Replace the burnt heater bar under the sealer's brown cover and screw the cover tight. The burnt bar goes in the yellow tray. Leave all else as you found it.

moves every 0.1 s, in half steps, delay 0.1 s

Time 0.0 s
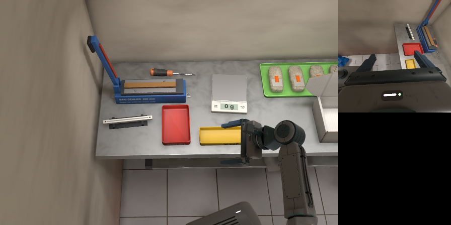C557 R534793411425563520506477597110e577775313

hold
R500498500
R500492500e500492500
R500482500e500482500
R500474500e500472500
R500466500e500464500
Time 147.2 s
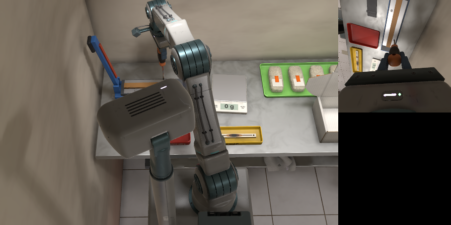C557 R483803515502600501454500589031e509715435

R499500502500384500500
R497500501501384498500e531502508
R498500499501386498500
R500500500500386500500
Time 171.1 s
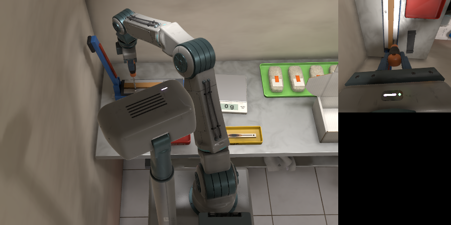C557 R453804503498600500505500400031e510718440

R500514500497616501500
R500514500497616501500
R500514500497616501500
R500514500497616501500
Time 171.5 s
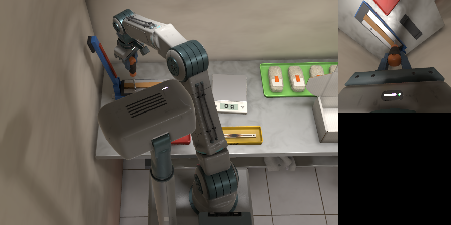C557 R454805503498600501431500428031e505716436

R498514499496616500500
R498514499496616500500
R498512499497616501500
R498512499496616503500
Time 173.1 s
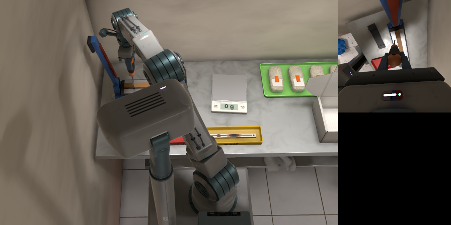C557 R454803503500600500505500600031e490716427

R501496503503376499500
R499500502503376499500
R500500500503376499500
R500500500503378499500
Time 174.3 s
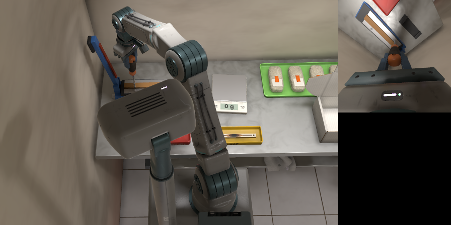C557 R453802503498600501447500415031e505716435

R501498498503376499500
R500500500501376498500
R500500500501376498500
R503500499503378499500
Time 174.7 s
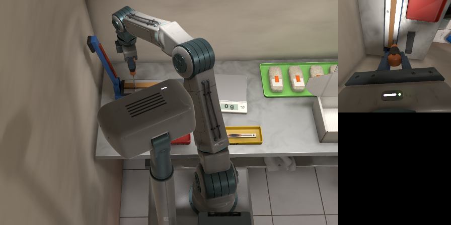C557 R453802503498600500533500405031e510717439

R503498499502378501500
R501500498502384501500
R500502500500424500500
hold
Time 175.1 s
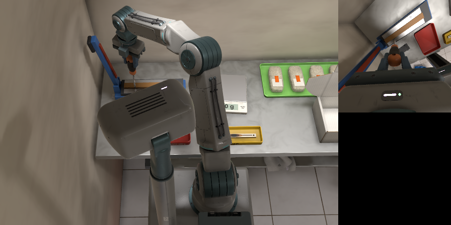C557 R453802502498600499592502460031e515719442

R501498498500496500500
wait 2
R500500500
R500502500
R500506500
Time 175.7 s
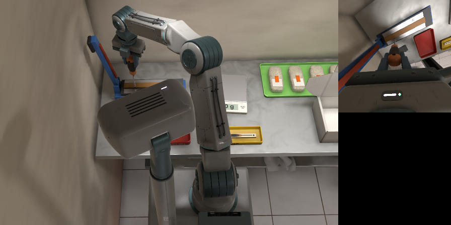C557 R453802502498600499594502465031e516720443

R500512500
R500520500
R500522500500508500500
R500516500500548500500
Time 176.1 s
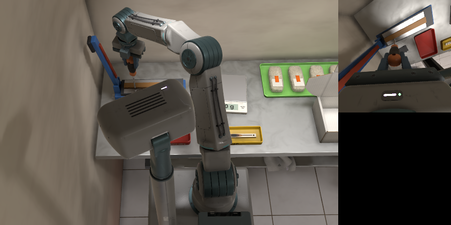C557 R453804502498600499594502465031e515720444

R499514502500592500500
R499514502498618499500
R499514502498624499500
R499514502497626501500
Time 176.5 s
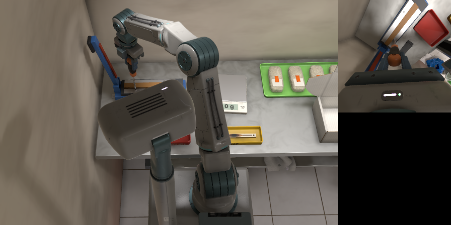C557 R453804502498600500571502429031e512719441

R499514502497626501500
R499514502497626501500
R500514500497624501500
R500514500497624501500
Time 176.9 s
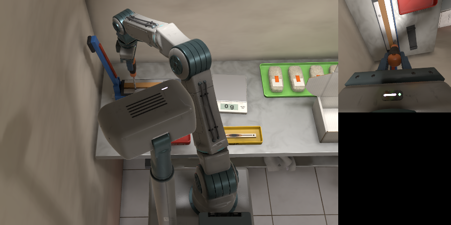C557 R453805503498600501479500402031e507717437

R500514500497626501500
R500514500496626500500
R500514500495626502500
R500514500496624503500
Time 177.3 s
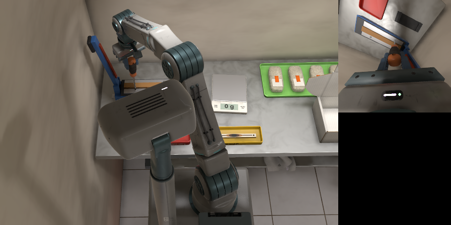C557 R454805503499600502411500454031e501716434

R498514499496624503500
R496514498496624503500
R496514498496626503500
R496514498496626503500
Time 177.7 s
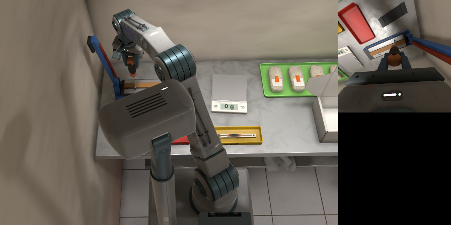C557 R454805503500600501408499539031e496716431

R496514498496626503500
R496514498498624504500
R496514498498624504500
R496514498498626504500
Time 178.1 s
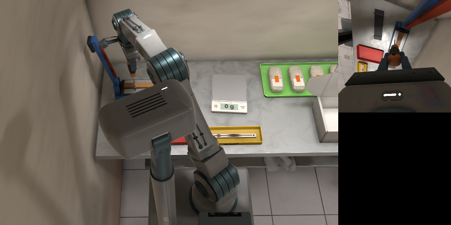C557 R454805503500600500471500596031e491717428

R496512500498610504500
R496498500499530502500
R497484501501444503500
R497486501501396503500
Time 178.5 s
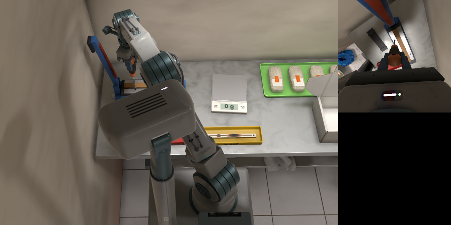C557 R454805502500600499537501593031e487717426

R502496501502386501500
R500506500503386499500
R499504502502386501500
R502500501502386501500
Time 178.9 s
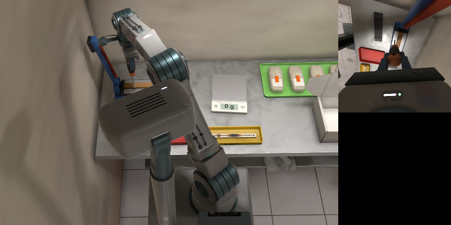C557 R454804503500600500458500591031e492716428

R502498501503384499500
R500500500503384499500
R500500500501386498500
R500500500501386498500
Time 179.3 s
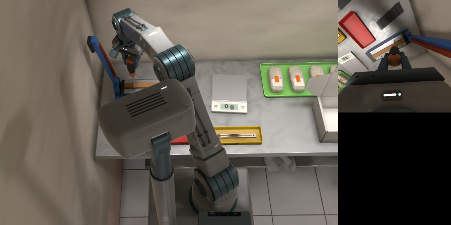C557 R454804503499600501405499531031e497715431

R500500500503384499500
R498500499502384501500
R500498500502386501500
R500500500503386499500
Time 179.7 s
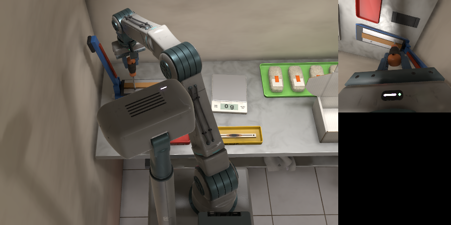C557 R453804503498600501413499452031e502716433

R501500498503384499500
R499500497501384498500
R501500498501386498500
R500500500503386499500
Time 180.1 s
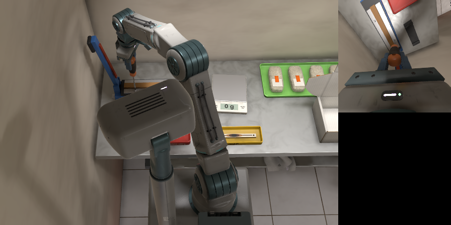C557 R453804503498600500476500403031e506716437

R501500498502384501500
R501500498502384501500
R503502499503384499500e529512523
R501504498503386499500
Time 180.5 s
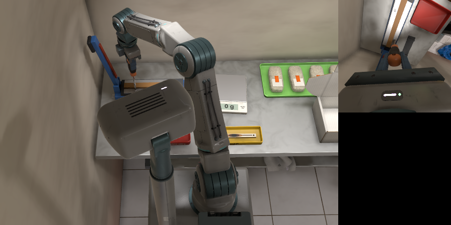C557 R453804502498600500555501416031e511718440

R503506499501394498500
R500512500
R500516500500498500500
R500516500500558500500
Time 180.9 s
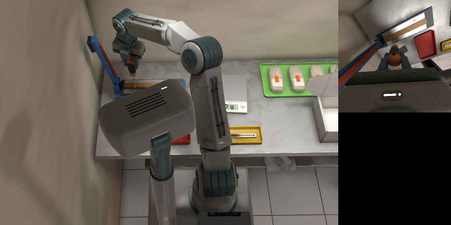C557 R453805502498600499595502469031e516720444

R499516502498600499500
R498516504497622501500
R499516502497626501500
R499516502497626501500
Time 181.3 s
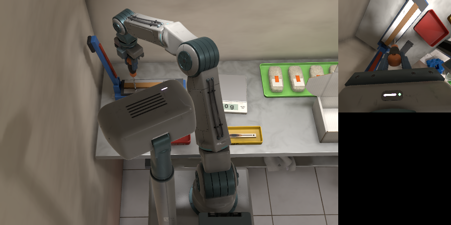C557 R453805502498600500563502422031e512719441

R499516502496626500500
R499516502496628500500
R500516500497628501500
R500516500497626501500
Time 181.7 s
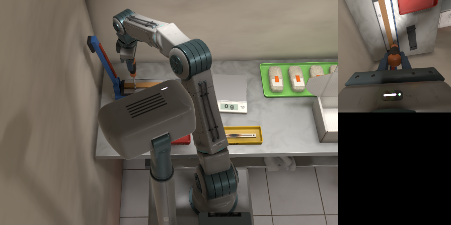C557 R453805503498600501491501400031e507717437

R500516500496626500500
R499516502495626502500
R498514499495628502500
R498514499496628503500
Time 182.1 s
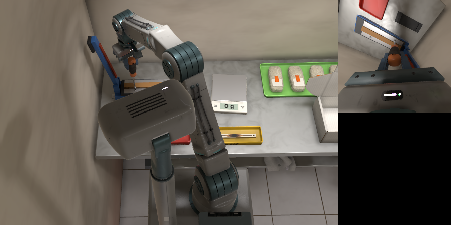C557 R454805503499600501412499453031e502716434

R496514498496626503500
R496514498496626503500
R496514498496626503500
R496514498496626503500
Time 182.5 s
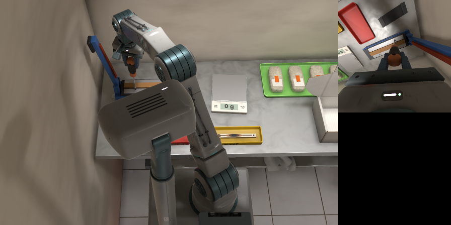C557 R454805503500600501404499528031e496716431

R496514498496628503500
R496514498498628504500
R496514498498626504500
R496514498498626504500
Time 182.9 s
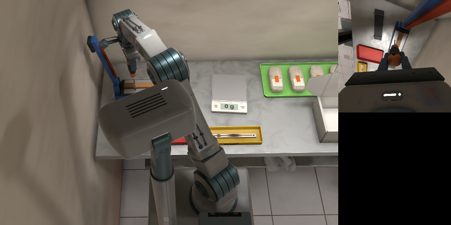C557 R454805503501600500471500596031e491717428

R496514498498618504500
R496514500498578504500
R496514500499534502500
hold
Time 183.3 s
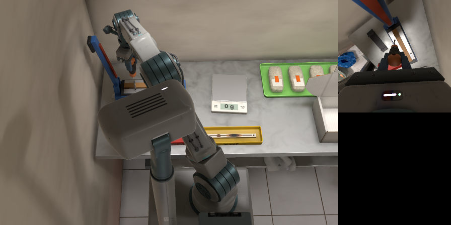C557 R454805502500600500541500591031e487717426

hold
R497498501501456503500
R497484501501410503500
R497486501501388503500
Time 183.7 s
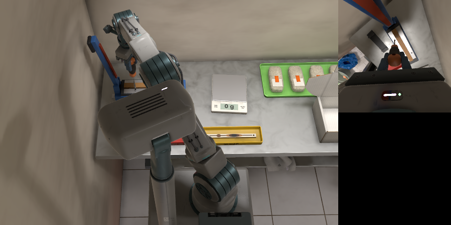C557 R454805502500600500538500593031e487717426

R502498501502386501500
R501504503503384499500
R499502502503384499500
R500498500502386501500
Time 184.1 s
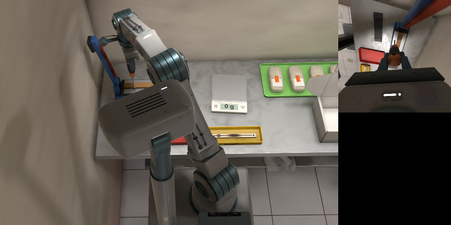C557 R454804503500600500458500591031e492716428

R500500500500386500500
R501500503501384498500
R500500500503384499500
R501498498503386499500
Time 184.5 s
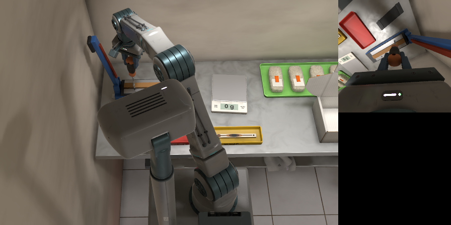C557 R454804503499600500405499531031e497716431

R501500498503386499500
R500502500501384498500
R498502499500384500500
R500500500502386501500
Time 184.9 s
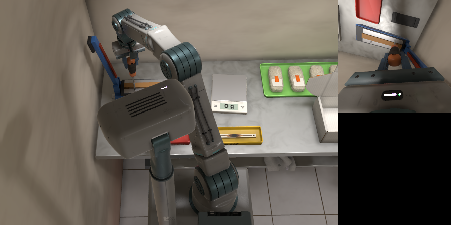C557 R454804503499600501412499452031e502716434

R500498500502386501500
R501498498503384499500
R499500497503384499500
R501502498503384499500
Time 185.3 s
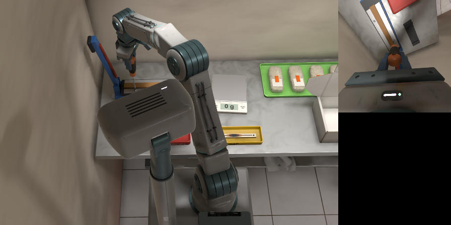C557 R453804503498600500466499406031e506716437

R501500498501386498500
R500500500501386498500
R500500500502384501500
R503504499502384501500
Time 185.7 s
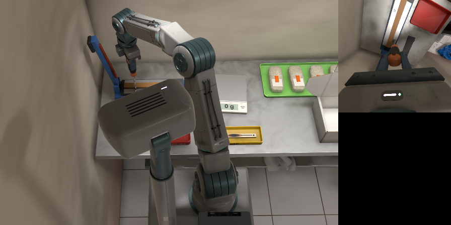C557 R453804502498600500554501416031e511718440

R503508499503394499500
R500512500
R500514500500498500500
R499516502499558502500
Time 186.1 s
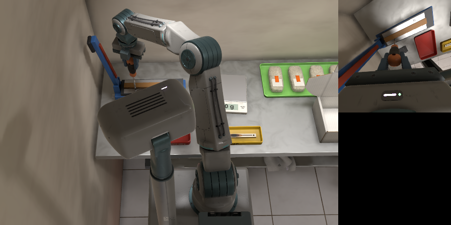C557 R453805502498600500595502469031e515720443

R499516502497600501500
R497516501497622501500
R497516501497626501500
R499516502497626501500
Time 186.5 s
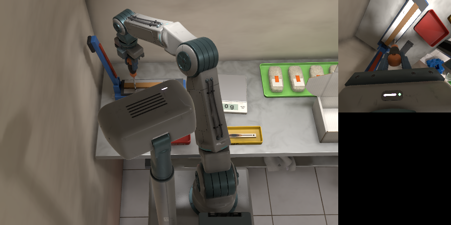C557 R453805502497600500571502430031e512718441

R499516502496626500500
R499516502496628500500
R499516502496628500500
R500516500497626501500
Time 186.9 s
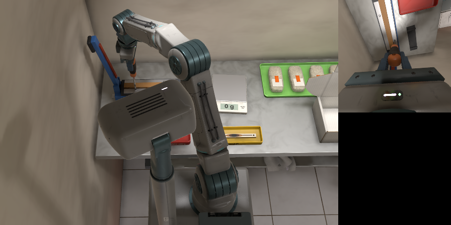C557 R453805503498600501480501402031e506717437

R500516500496626503500
R498514499496628503500
R498514499495628502500
R498514499495626502500
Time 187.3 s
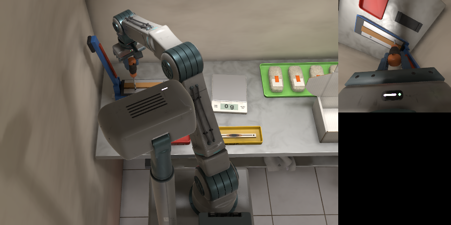C557 R454805503499600502412500453031e501716433

R498514499496626503500
R498514499496626503500
R496514498496628503500
R496514498496628503500
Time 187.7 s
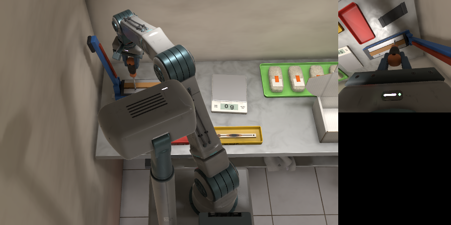C557 R454805503500600501408499538031e496716431

R496514498498626504500
R496514498498626504500
R496514498498626504500
R496514498498626504500
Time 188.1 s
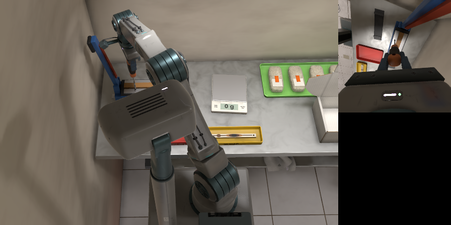C557 R454805503500600500461500592031e491717428

R496512498498612504500
R496498500498530504500
R497484501499440502500
R497480501501388503500
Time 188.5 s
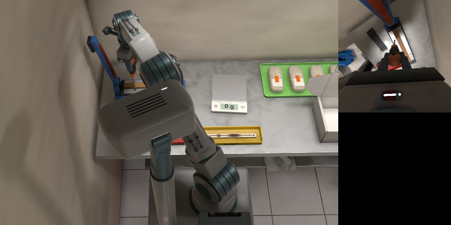C557 R454805502500600500533500594031e487717426

R502488501504378502500
R500496500503378499500
R499500502503378499500
R499500502503376499500
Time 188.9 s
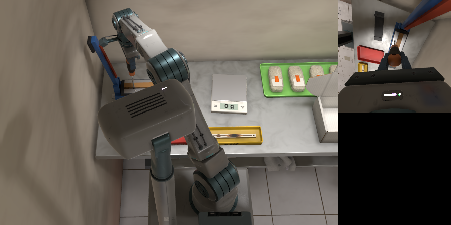C557 R454803502499600500453499588031e493716428

R502500501503376499500
R500500500501376498500
R500500500501376498500
R500500500503376499500
